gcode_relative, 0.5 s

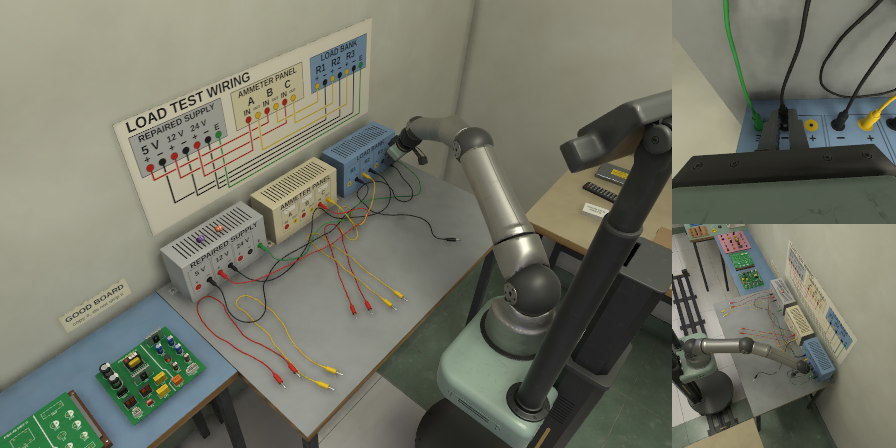R 727 -385 860, 50 -6 -87, 0 100 -7, 10. Base. Camera -112 799 1868, 51 -54 -67, -73 -68 -1

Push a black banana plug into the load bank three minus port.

G91 G1 X18.7 Y0.4 Z0.1 A0.0 B0.0 C0.0 S0.3
